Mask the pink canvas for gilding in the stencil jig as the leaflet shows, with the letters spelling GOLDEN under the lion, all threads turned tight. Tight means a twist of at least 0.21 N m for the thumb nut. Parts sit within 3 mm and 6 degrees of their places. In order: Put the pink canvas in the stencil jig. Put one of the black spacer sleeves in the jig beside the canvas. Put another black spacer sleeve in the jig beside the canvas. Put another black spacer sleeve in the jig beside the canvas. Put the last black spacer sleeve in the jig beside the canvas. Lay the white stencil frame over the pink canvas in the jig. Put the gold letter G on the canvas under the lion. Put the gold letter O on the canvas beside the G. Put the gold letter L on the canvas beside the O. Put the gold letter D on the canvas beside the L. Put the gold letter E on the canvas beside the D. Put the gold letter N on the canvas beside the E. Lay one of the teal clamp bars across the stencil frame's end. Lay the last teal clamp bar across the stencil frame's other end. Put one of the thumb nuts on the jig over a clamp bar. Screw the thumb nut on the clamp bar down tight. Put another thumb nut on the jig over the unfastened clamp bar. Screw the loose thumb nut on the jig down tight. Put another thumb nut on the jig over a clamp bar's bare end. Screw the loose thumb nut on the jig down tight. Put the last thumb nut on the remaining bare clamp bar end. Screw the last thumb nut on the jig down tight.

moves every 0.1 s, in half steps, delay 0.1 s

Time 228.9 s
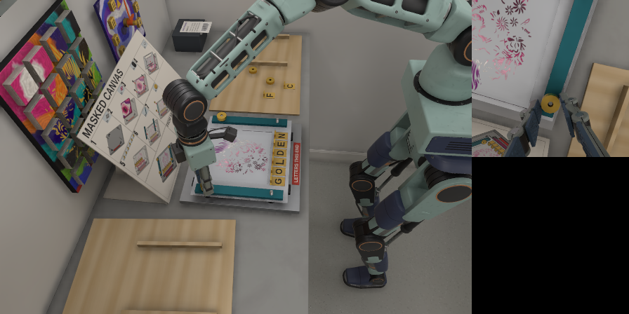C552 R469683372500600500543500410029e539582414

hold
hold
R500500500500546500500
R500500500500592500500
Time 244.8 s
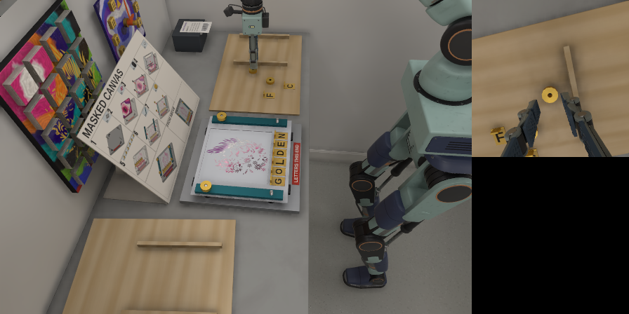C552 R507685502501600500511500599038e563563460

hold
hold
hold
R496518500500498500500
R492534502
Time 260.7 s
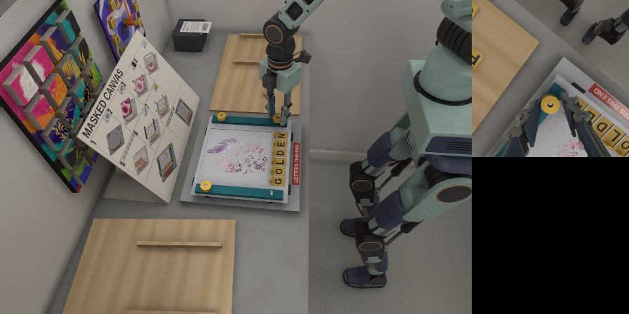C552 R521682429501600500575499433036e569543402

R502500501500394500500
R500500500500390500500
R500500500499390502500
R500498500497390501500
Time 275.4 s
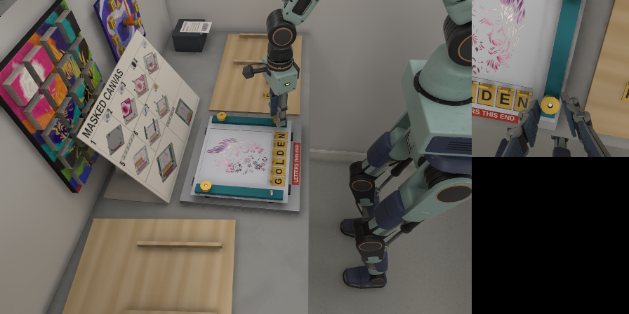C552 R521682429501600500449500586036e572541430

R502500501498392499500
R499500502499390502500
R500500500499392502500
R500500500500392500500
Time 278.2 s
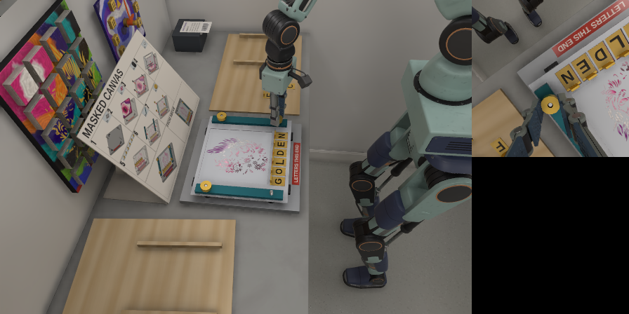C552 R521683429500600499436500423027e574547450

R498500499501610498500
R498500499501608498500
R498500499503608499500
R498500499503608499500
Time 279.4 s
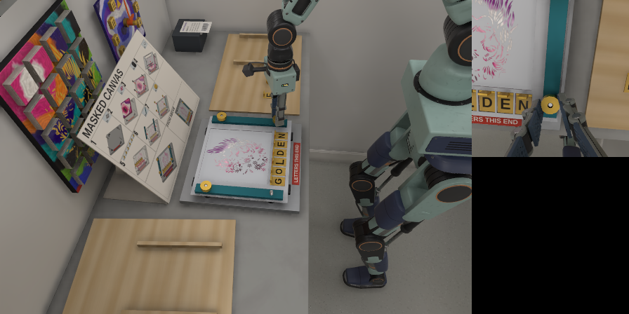C552 R521683429501600499499501600027e571541426

R498498499500610500500
R498498499501608498500
R498498499501602498500
R498498499503576499500
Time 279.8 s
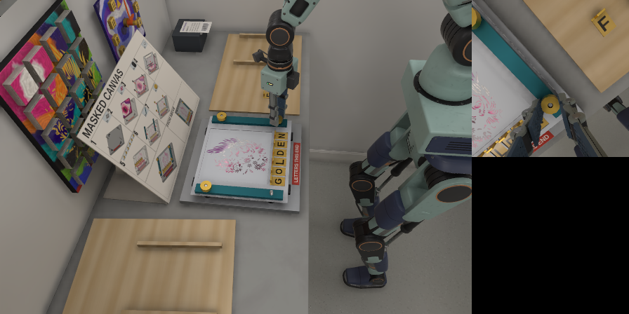C552 R521683429501600499572500570027e570541419

R498498499502546501500
R498498499500532500500
R498498499500530500500
R498498499500530500500
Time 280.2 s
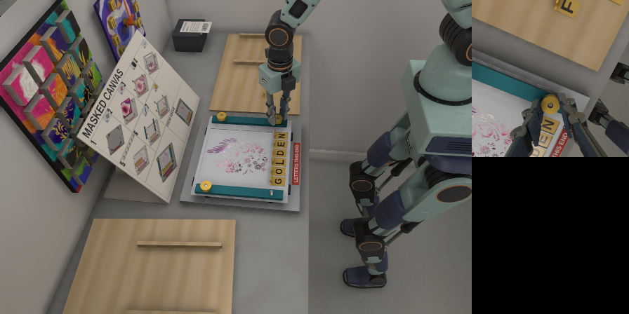C552 R521683429501600500589500545027e570541416

R498498499500530500500
R498498499500530500500
R498498499500530500500
R498498499500530500500
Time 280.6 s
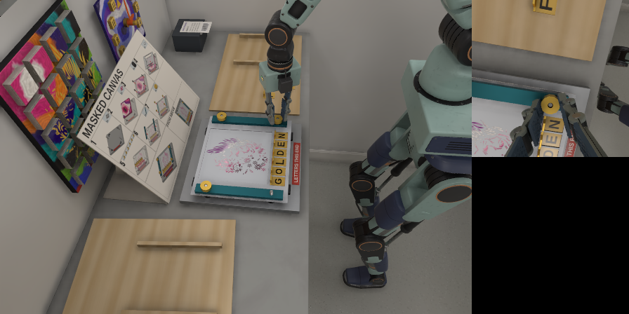C552 R521683429500600499597500523027e570541414

R498498499500530500500
R498498499500530500500
R498498499500530500500
R498498499500530500500
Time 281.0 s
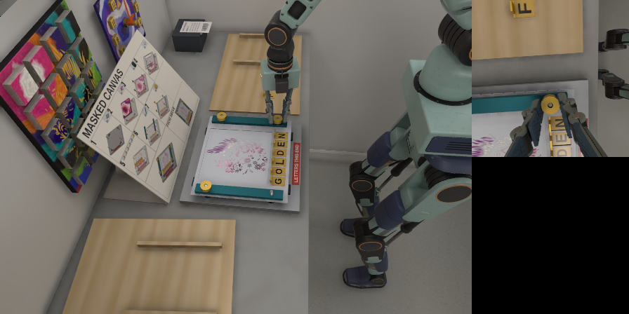C552 R521683429500600499600500500027e570542411

R498498499500530500500
R498498499500530500500
R498498499500530500500
R498498499501528498500
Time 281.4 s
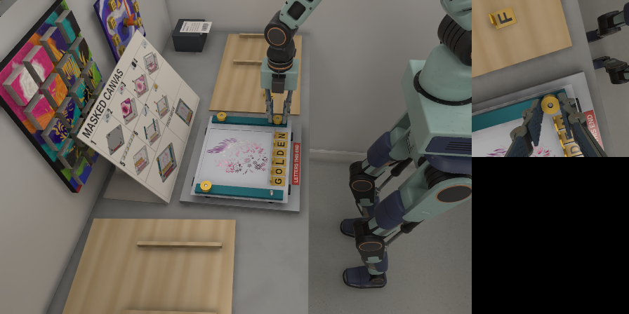C552 R521683429500600499597500477027e569542409

R498498499501530498500
R498498499500530500500
R498498499500528500500
R498498499500522500500
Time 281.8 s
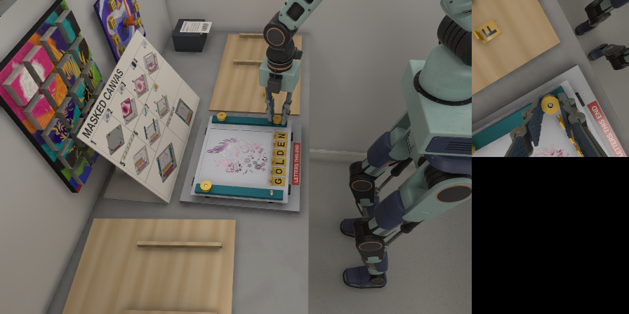C552 R521683429501600500590499456027e569543407

R500500500500494500500
hold
hold
hold
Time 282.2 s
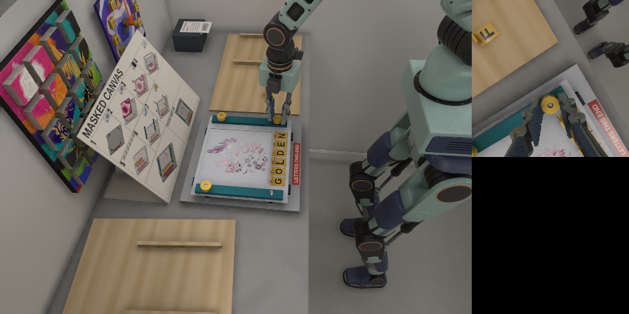C552 R521683429501600500590499457027e569543407

hold
R500500500500514500500
R500500500500526500500
R500500500500520500500
hold
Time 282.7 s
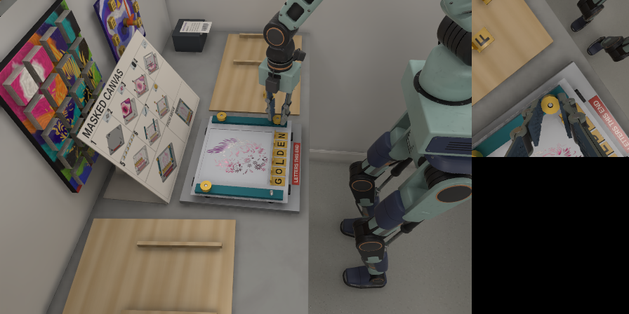C552 R521683429501600500585499447027e569543406

R500500500500504500500
hold
R500500500500504500500
R500500500500512500500
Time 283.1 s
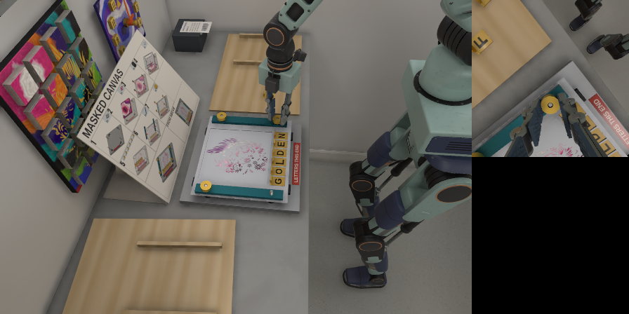C552 R521683429501600500584499446027e569543405

R500500500500518500500
R500500500500514500500
hold
hold
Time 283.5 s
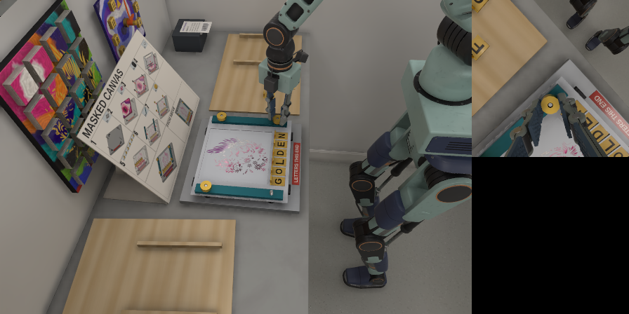C552 R521683429501600500580499440027e569543405

R500500500500504500511
hold
hold
hold
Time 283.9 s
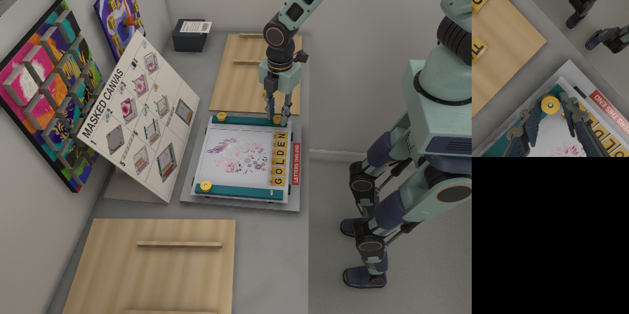C552 R521683429501600500579499439038e569543405

R500496500500500500500
R501480506500494500500
R501464517500484500500
R500472545500460500500
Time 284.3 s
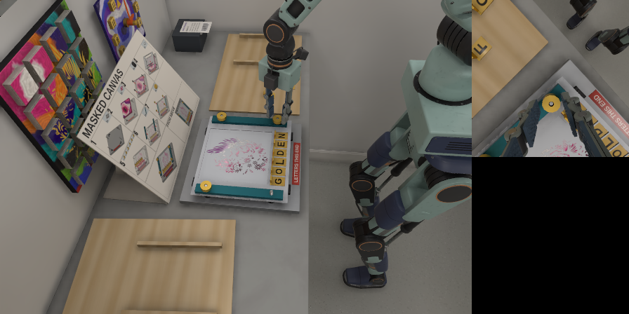C552 R521679431500600500583500444038e571541406

R499490573500434500500
R498500589498422499500
R498500589500420500500
R499500587500418500500
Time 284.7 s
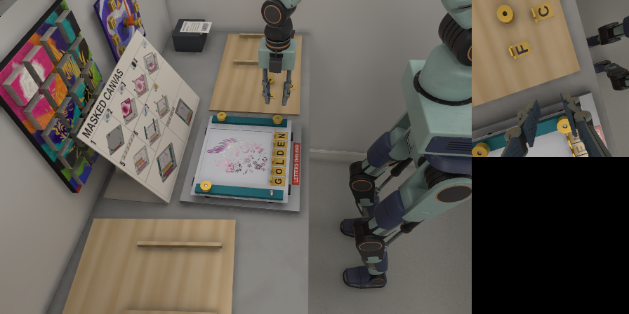C552 R521678448501600500600499494038e570541419

R499500587500418500500
R500500590500418500500
R498500589499418502500
R499500587499418502500
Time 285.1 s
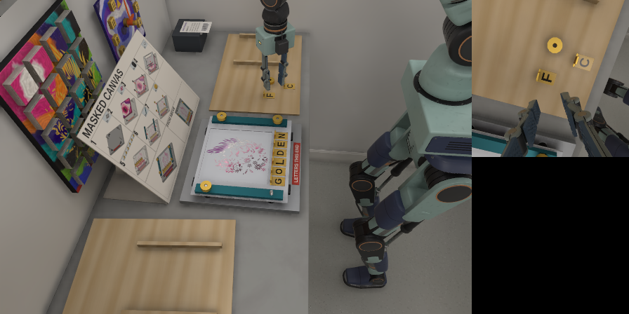C552 R521678467501600499585500553038e570543434

R499502587500420500500
R498510577500428500500
R499522565500438500500
R499534542502462501500
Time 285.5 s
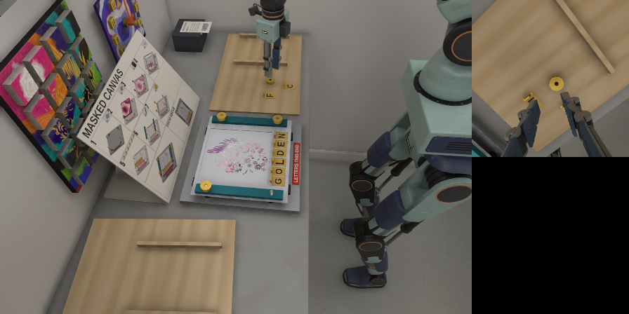C552 R521680484501600499545500589038e571548448

R499538516502484501500
R499524502
R500508500
hold
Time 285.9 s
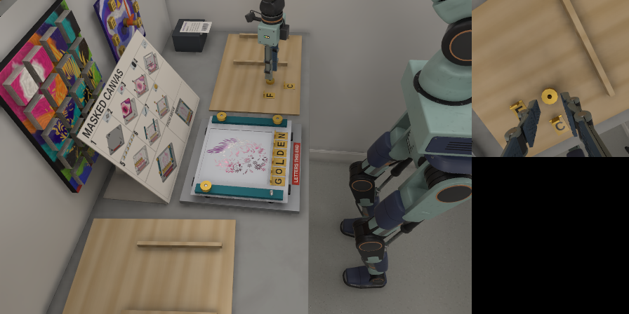C552 R521685487501600500539500592038e569551450

hold
hold
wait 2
R497516501500498500500
R496532500
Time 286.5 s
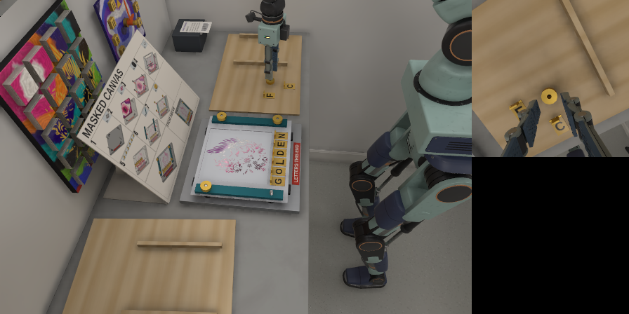C552 R520687487501600500539500592038e568552451

R496538500
R498532499
R500518500
R500506500500500500481
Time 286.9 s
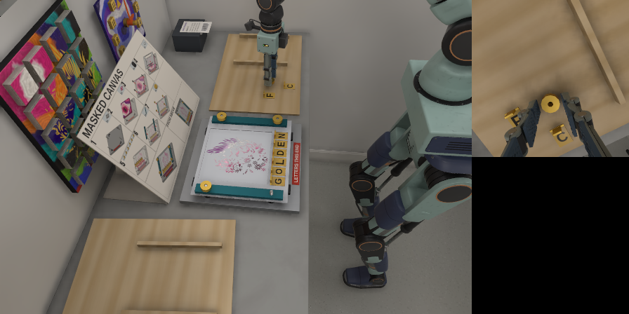C552 R520693486501600500538500592038e565556453

hold
hold
R500500500
R500496500
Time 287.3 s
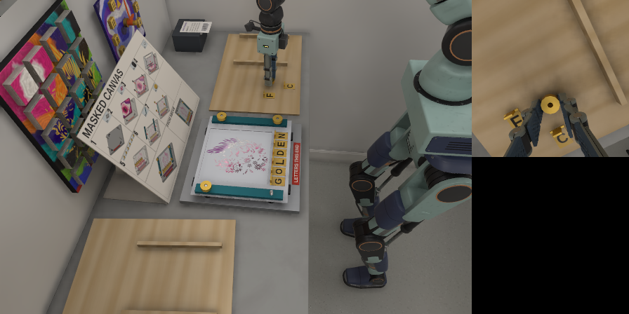C552 R520693486501600500538500592029e565556453

R500472500
R500444496500498500500
R500428474500488500500
R497428448500478500500
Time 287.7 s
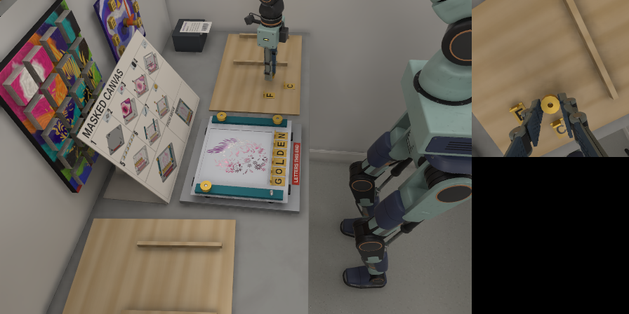C552 R520683484500600500535500594029e570550449

R494452420500466500500
R495482400498456499500
R495498388498452499500
R494498387498452499500
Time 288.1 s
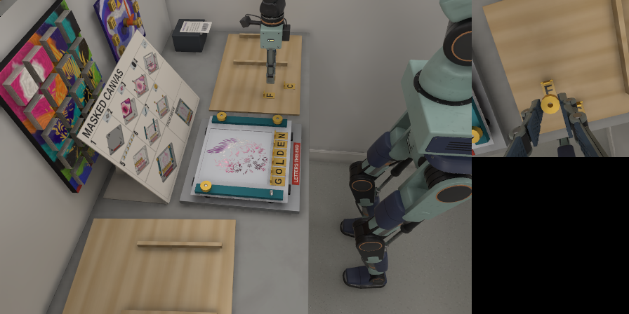C552 R518677464500600500505500600029e574543440

R494500387498452499500
R492500390500452500500
R493500389500452500500
R494498387498452499500
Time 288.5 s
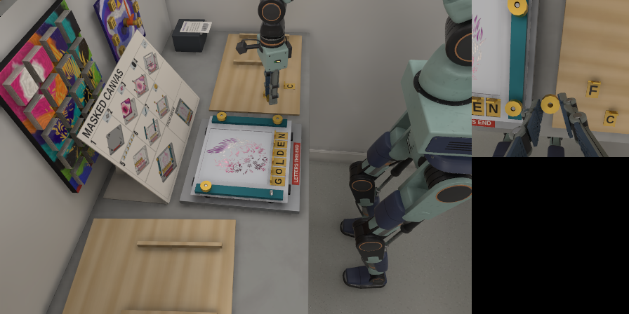C552 R517677440501600500469500595029e574540431

R495500388497452501500
R494500390497452501500
R493500389497452501500
R493500389498452499500
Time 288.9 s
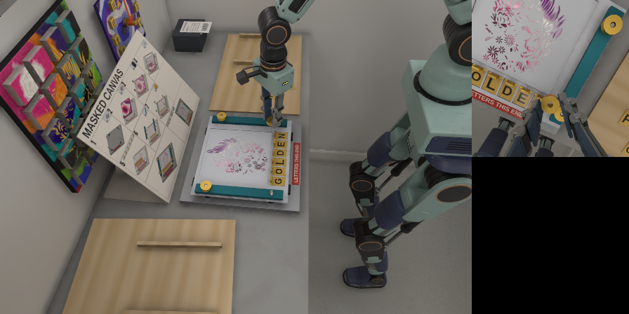C552 R515677415500600500437501578029e572540423

R494500390500452500500
R493500389499452502500
R493498389499452502500
R494500390498452499500
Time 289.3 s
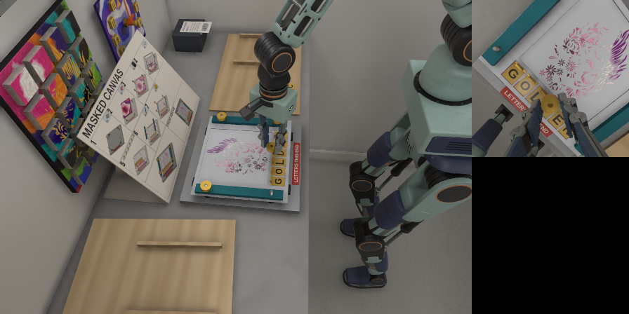C552 R514677391501600500413500550029e569542415

R493500391498454499500
R493500396497456501500
R494504416499464502500
R497508441499474502500
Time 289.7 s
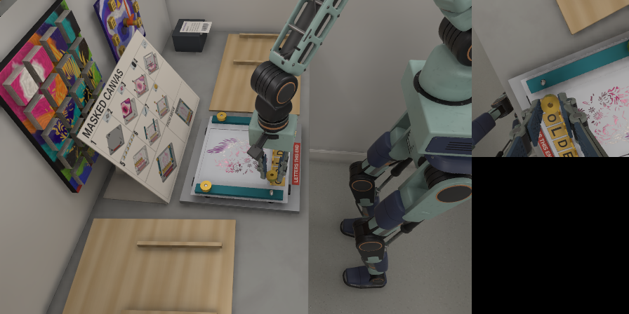C552 R512677369501600500402501520029e564547407

R498506470499486502500
hold
hold
hold
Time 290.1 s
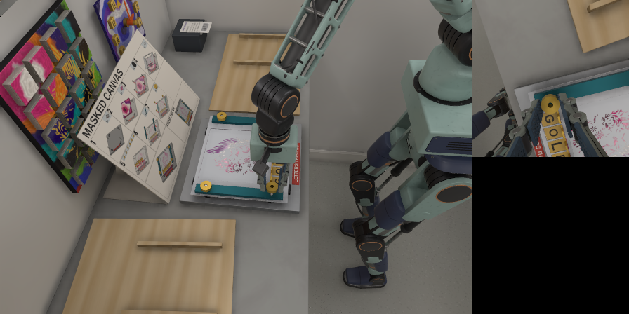C552 R512678366500600500401500514029e563548406

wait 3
R500502500
R500506500
R500510500
R500510500
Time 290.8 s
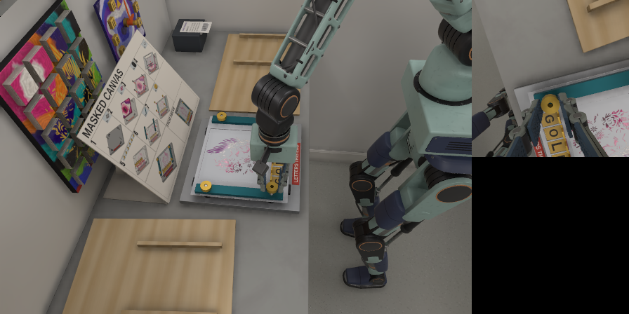C552 R512679366500600500401500514029e562548405

R500510500
R500510500
R500510500
R500510500
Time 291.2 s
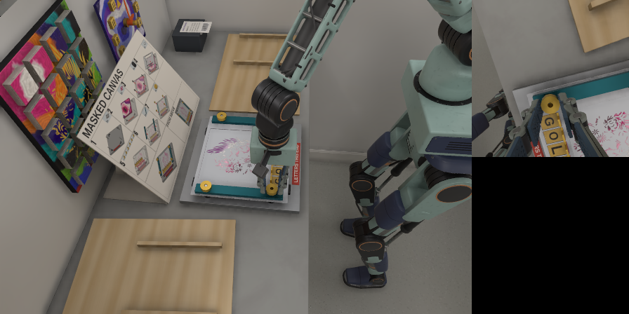C552 R512681366500600500401500514029e561550405

R500508500
R500500500
hold
hold
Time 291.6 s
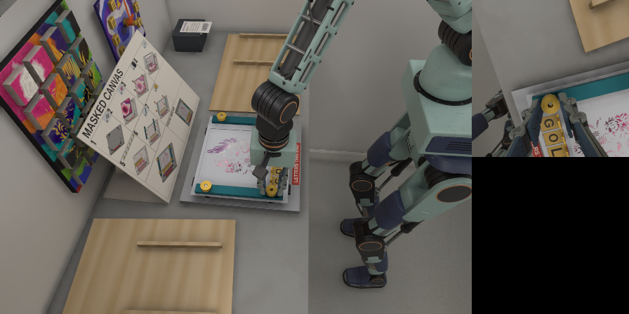C552 R512682366500600500401500514029e561550405

hold
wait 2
R500500500498544499500
R500500500499588497500
R501500498501602498500
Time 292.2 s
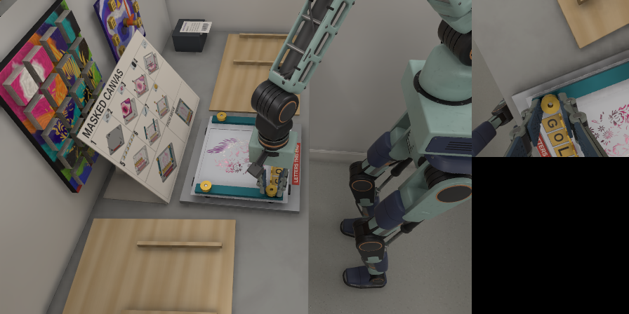C552 R512682366501600499410501544029e562549403

R501500498501602498500
R501500498501604498500
R501498498501604498500
R501498498500602500500
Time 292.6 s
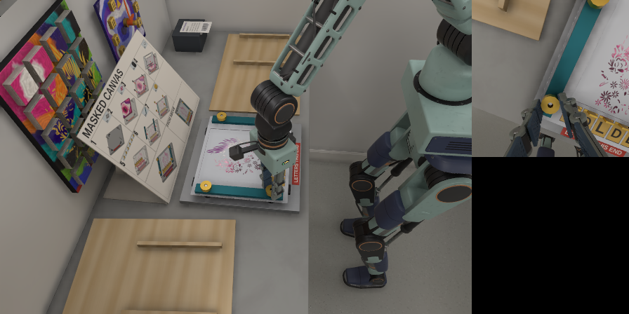C552 R512682366501600499467501594029e565548395

R501498498500604500500
R501498498501604498500
R501498498501604498500
R501498498503602499500
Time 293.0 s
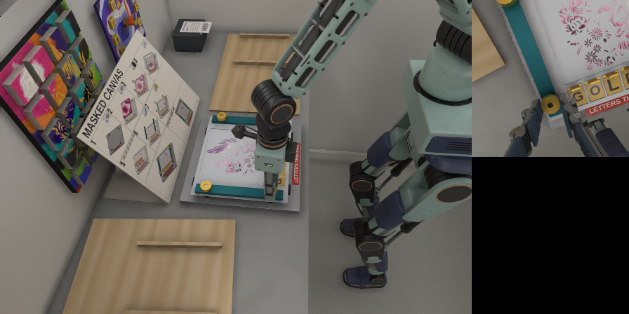C552 R512682366501600499543500590029e568548389

R501498498503602499500
R501498498501604498500
R501498498500604500500
R501498498501604498500
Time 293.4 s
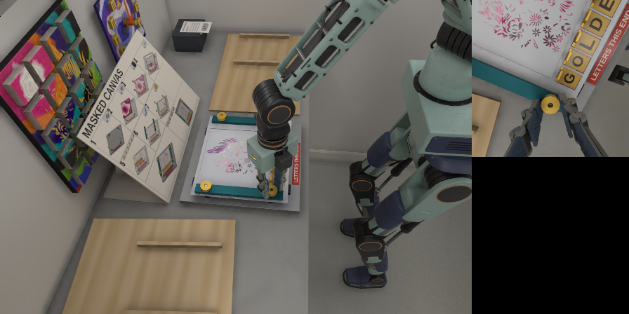C552 R512682366501600499594500534029e571549382

R501498498501602498500
R501498498503604499500
R501498498503596499510
R501498498500562500507
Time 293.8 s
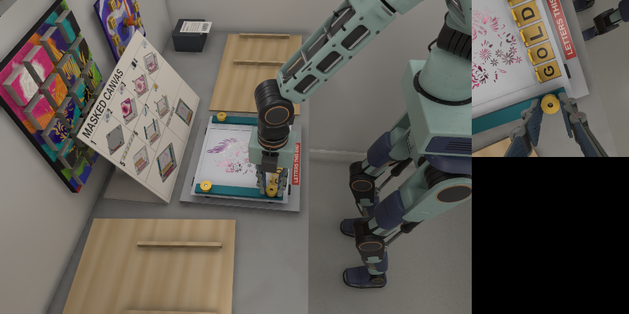C552 R512682366501600500592499460029e574551374

hold
hold
R501502503500492500500
R502502501500454500500
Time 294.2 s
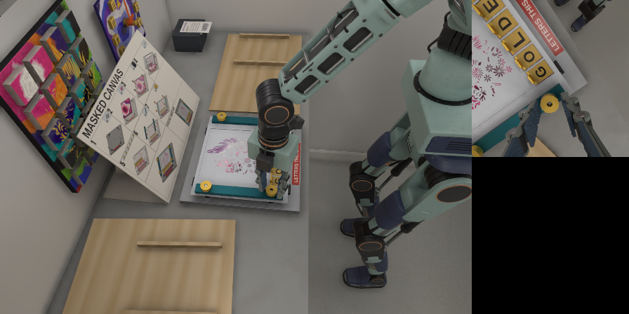C552 R512682365500600499589499454036e575550374

R499500502500412500500
R499500502500394500500
R500500500499392502500
R501498498499392502500
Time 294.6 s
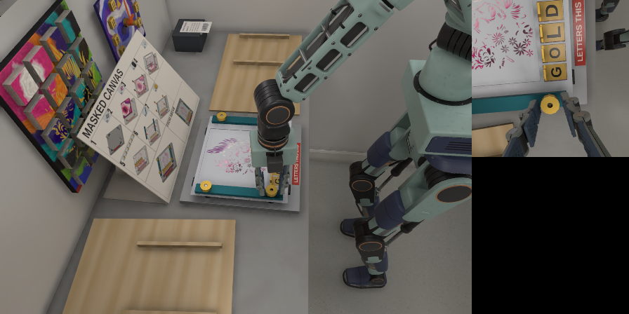C552 R512682366501600499597500524036e572549381

R500500500500390500500
R500500500500390500500
R500500500499392502500
R500500500499390502500
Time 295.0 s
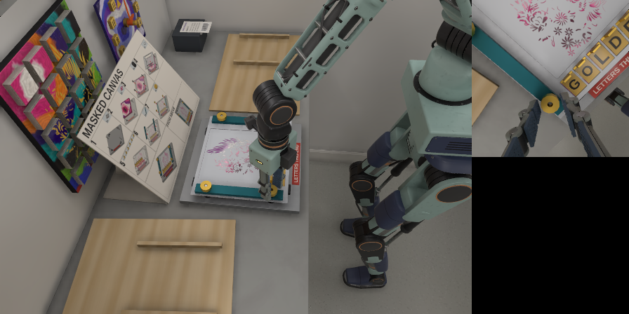C552 R512682366500600500549500587036e569548388

R500500500500390500500
R500500500500390500500
R500500500498392499500
R499500502498390499500
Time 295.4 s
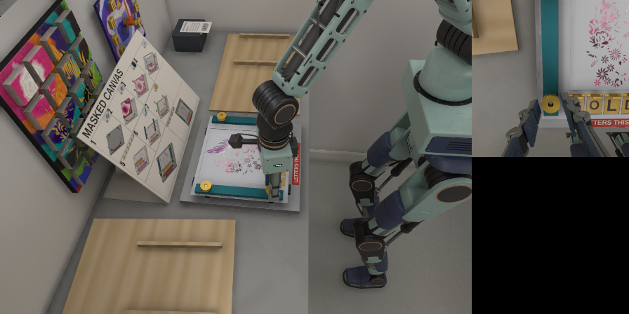C552 R512682365501600499469501595036e565548395

R497500501500392500500
R500500500499390502500
R501500498499390502500
R502500501500392500500
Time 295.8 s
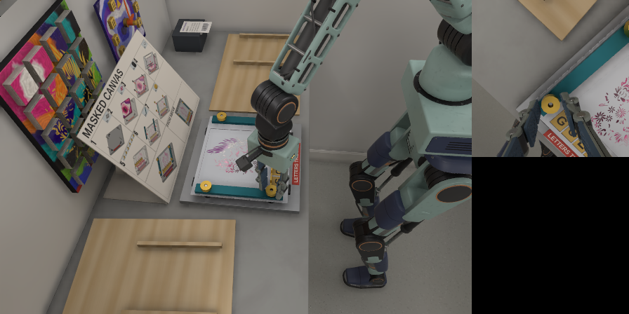C552 R512681366500600499409501541036e562549403

R500502500500392500500
R500500500500390500500
R500500500500392500500
R500500500500392500500
